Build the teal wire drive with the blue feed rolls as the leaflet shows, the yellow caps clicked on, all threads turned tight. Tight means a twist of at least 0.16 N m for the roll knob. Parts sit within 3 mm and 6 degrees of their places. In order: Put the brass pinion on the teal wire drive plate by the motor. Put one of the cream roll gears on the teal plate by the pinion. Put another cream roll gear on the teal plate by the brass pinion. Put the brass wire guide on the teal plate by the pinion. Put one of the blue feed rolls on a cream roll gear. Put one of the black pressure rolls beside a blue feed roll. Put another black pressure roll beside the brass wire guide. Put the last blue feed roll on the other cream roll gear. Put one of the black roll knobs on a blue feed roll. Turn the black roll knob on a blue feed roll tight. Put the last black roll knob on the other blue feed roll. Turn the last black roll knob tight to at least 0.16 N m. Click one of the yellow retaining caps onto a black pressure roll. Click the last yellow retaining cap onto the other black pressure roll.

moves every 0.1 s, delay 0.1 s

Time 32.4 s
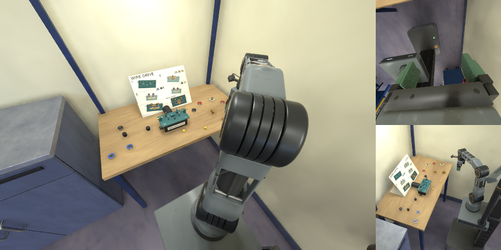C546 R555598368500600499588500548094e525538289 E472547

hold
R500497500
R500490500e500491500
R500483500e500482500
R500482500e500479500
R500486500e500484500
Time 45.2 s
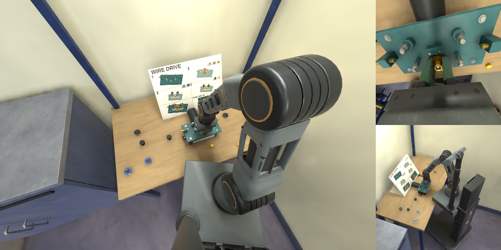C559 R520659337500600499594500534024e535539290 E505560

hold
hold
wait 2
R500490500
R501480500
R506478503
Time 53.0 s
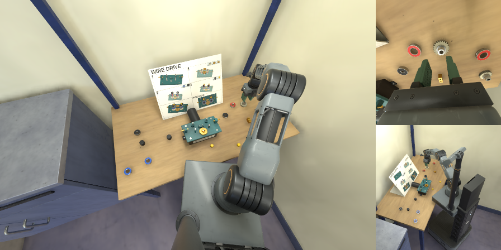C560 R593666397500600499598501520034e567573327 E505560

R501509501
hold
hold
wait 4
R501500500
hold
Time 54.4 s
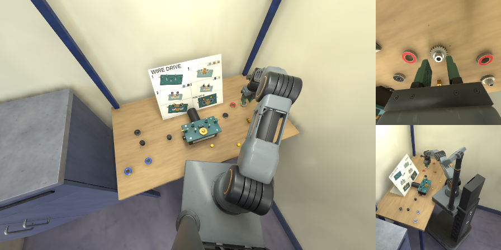C559 R594672398500600500598500518034e568577329 E505560

R501515501
R500508500
hold
R500500500
R500500500500500500476
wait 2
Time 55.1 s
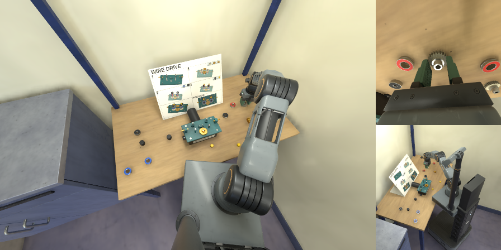C559 R594677398500600500599500517034e569581331 E505560

R500500500
hold
hold
hold
hold
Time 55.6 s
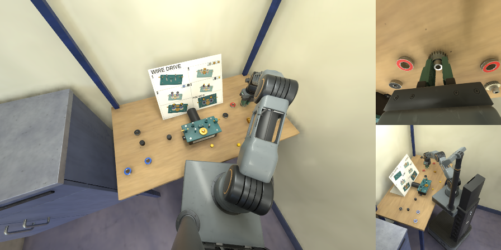C559 R594677398500600500599500517018e569581331 E505560

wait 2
R497490498
R493479495500499500500
R483471487500498500500
R472469479500498500500
R464471474500498500500
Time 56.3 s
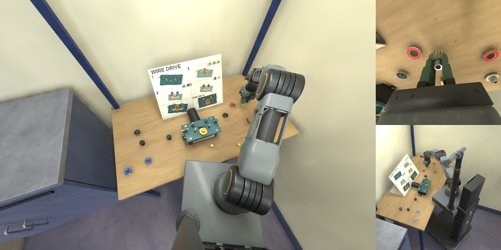C560 R588668394500600500598500519018e566573327 E505560

R461476471499498501500
R460479471499498501500
R459481470499498500500
R458483469499498500500
R457484468500498501500
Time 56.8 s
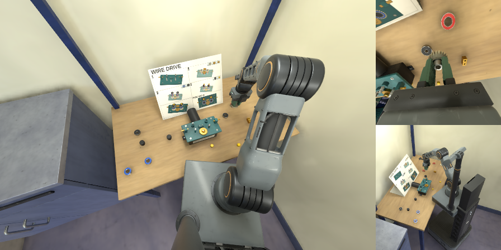C559 R567655378501600500597499522018e555554314 E505560

R457485469500497501500
R457487469
R457488468499498500500
R457489468499498500500
R457491468499498501500
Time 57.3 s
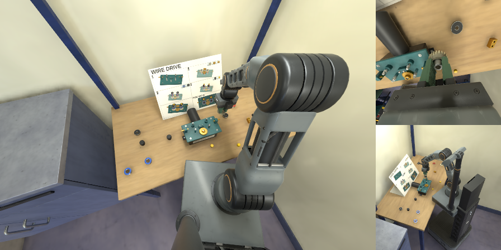C559 R544647361501600501596499527018e544542298 E505560

R456492468499498501500
R456493468500498500500
R456495468500497500500
R459499470
R464503474499498501500
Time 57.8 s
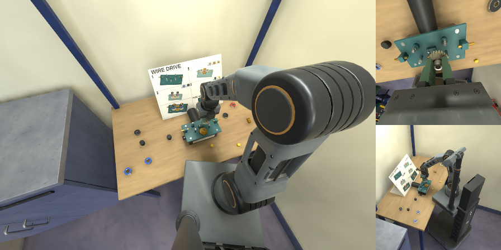C559 R520644344501600501595499531018e538537283 E505560

R474508481499498501500
R483511488500498501500
R492507495
hold
R500500500
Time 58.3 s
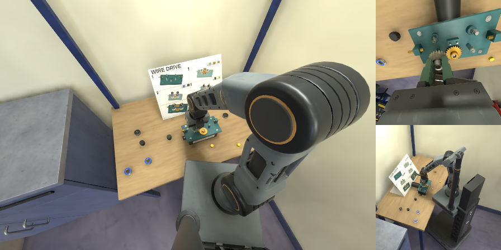C559 R510647336500600500594500533018e536537281 E505560

hold
hold
R500501500499499500500
R500503500
R500505500
R501505500
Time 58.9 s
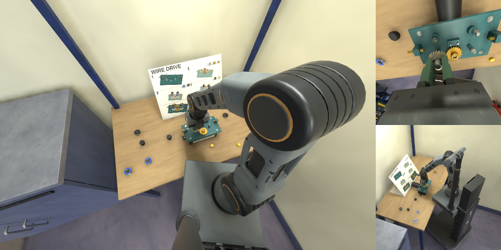C560 R510648336500600499594500534018e535537282 E505560

R501505500
R500505500
R500505500
R500506500
R500506500
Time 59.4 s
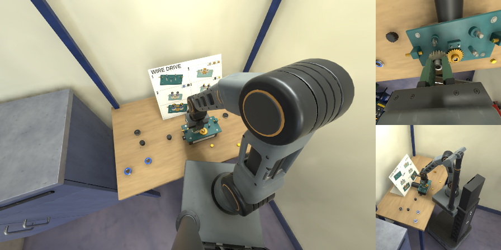C559 R510651336500600500594500534018e534538284 E505560

R500505499
R500505499
R500505499
R500505500
R500506500
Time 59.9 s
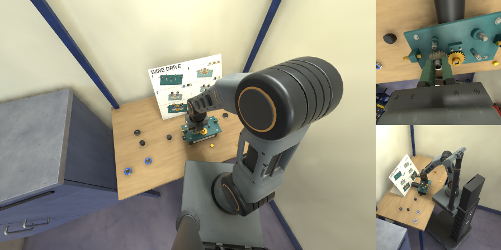C560 R510654336500600500594500534018e533539286 E505560

R500505500
R500505500
R500505500
R500505500
R500503500
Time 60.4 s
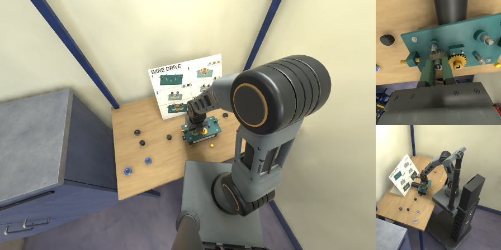C559 R510657336500600499594500534018e532540289 E505560

hold
hold
R500501500500500500511
hold
hold
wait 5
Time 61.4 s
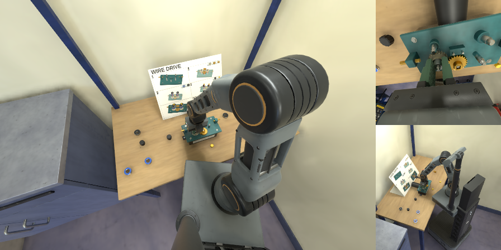C559 R510658336500600500594500534020e532540290 E505560

R500500500
hold
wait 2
R500489500
R502480500
R507479501
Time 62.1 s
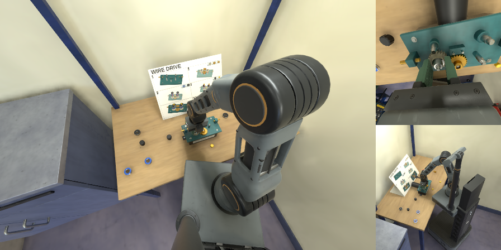C560 R510656336500600500594500534029e532539288 E505560

R515482504500501500505
R530487508
R543492511
R549497513
R552499515
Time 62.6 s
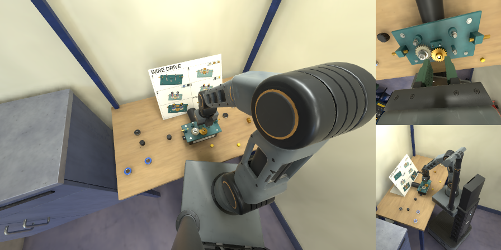C559 R522647339500600500594501533029e539537282 E505560

R553501514
R553503514
R553504514
R553505514500501499500
R553505514
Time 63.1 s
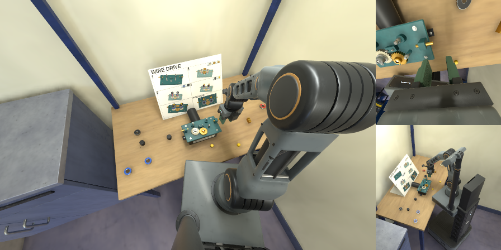C559 R551648347499600500594501533034e546538287 E505560

R553506514
R553507514
R553508515
R552508515
R552509514500501498500
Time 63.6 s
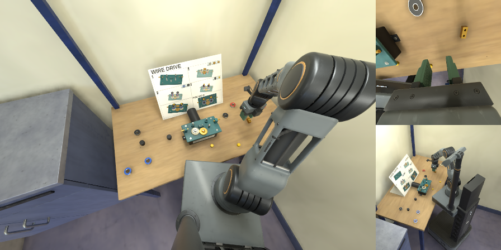C559 R580651355499600500595501532034e557543297 E505560

R553509514
R552510514
R552511514
R551513514
R551514514
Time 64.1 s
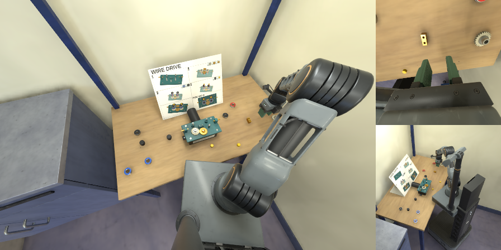C559 R608656362500600499595500531034e572553306 E505560

R550515514
R546517513
R540519511500501500500
R528519508
R516517505
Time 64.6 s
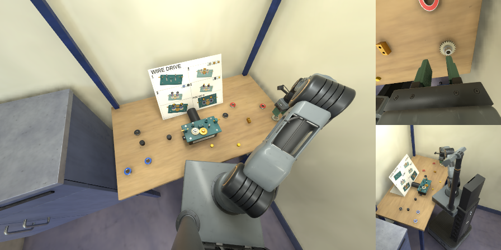C559 R634665369499600499595501531034e587571314 E505560

R507510503501500499500
hold
R500501500
hold
hold
hold
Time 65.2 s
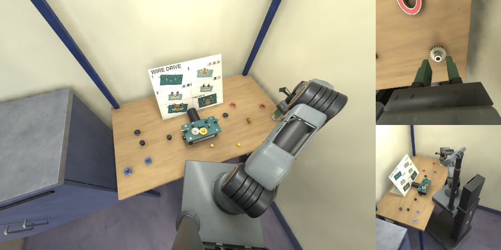C559 R638670370500600500595500531034e590576315 E505560

R500507500
R499515500
R499518500500499500500
R500515500
R500508500
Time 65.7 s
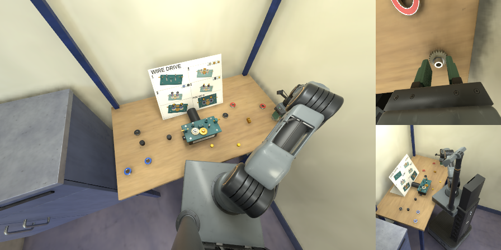C559 R638676370500600500595500531034e591579317 E505560

hold
hold
R500500500500500500476
hold
hold
hold
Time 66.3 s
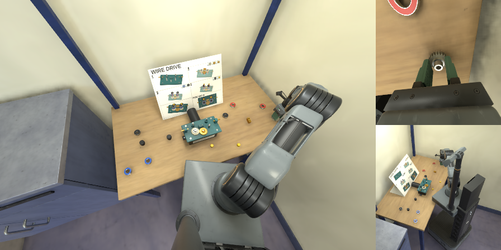C559 R638677370500600500595500531025e591580317 E505560

R500501500
hold
hold
hold
R497491499
R492480498
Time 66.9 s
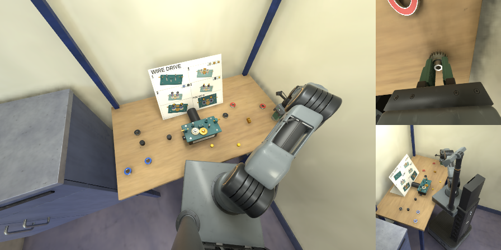C559 R638677370500600500595500531018e591580317 E505560

R480472495
R467471492
R459473490
R454476488
R452479488
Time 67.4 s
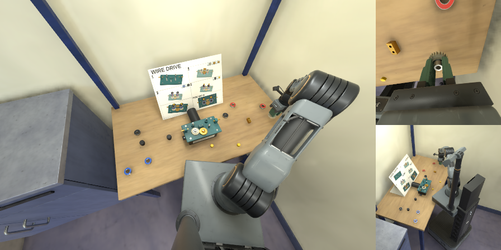C559 R622662366501600500595499531018e582564312 E505560

R452482489
R451484488499499501500
R450485488
R450486488
R449487487
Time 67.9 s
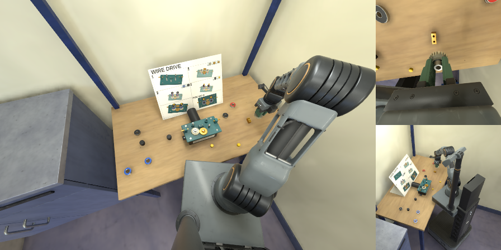C559 R596653360500600500595500532018e566549303 E505560

R449488487500499500500
R450489488
R450490488
R449491488500500501500
R449492488
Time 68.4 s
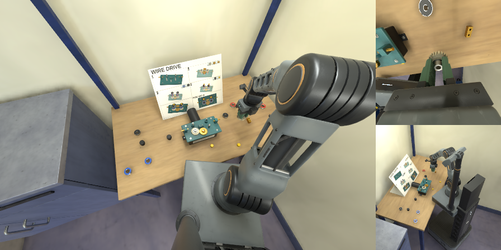C559 R568647353501600500594499533018e552540292 E505560

R449493488
R448494488
R449496488500499501500
R453500488
R458504490
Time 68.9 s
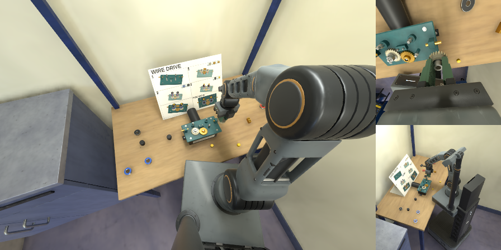C559 R540644346501600500594499534018e543537283 E505560

R469507494
R481510496
R492507498
hold
hold
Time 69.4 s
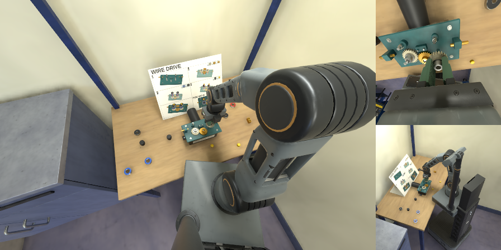C560 R529647343500600500594500534018e540537284 E505560

hold
R499501501
R499502500499499500500
R500503500
R500504500
R500505500
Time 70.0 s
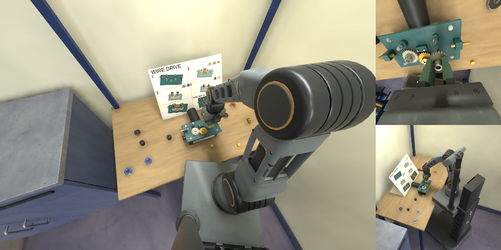C559 R528648343500600499594500535018e540537285 E505560

R500506500
R500506500
R500505500
R500505500
R500505500
